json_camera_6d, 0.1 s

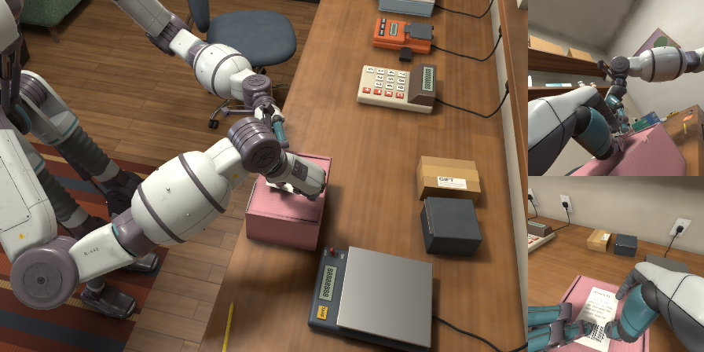R 74 25 1126, -10 30 95, 95 32 0, 32, tips 21 21 153, 21 94 154, 9 54 93. L 30 -32 1166, 21 96 -17, -18 21 96, 7, tips 22 -37 153, 24 -75 155, 9 -54 92. Base. Camera 1743, 0 -66 -75
{"right": {"position": [0.074, 0.025, 1.126], "rotation": [0.303, -0.899, 0.315, 0.948, 0.319, 0.001], "gripper": 0.032, "thumb": [0.021, 0.021, 0.153], "index": [0.021, 0.094, 0.154], "middle": [0.009, 0.054, 0.093]}, "left": {"position": [0.030, -0.032, 1.166], "rotation": [-0.961, 0.176, -0.213, -0.175, 0.210, 0.962], "gripper": 0.007, "thumb": [0.022, -0.037, 0.153], "index": [0.024, -0.075, 0.155], "middle": [0.009, -0.054, 0.092]}, "base": [0.000, 0.000, 0.000]}

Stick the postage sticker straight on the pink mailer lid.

{"right": {"position": [0.075, 0.025, 1.126], "rotation": [0.303, -0.899, 0.315, 0.947, 0.320, 0.002], "gripper": 0.033, "thumb": [0.021, 0.021, 0.154], "index": [0.021, 0.095, 0.155], "middle": [0.009, 0.054, 0.093]}, "left": {"position": [0.028, -0.034, 1.169], "rotation": [-0.961, 0.176, -0.213, -0.175, 0.209, 0.962], "gripper": 0.008, "thumb": [0.021, -0.037, 0.154], "index": [0.024, -0.076, 0.155], "middle": [0.009, -0.054, 0.092]}, "base": [0.000, 0.000, 0.000]}
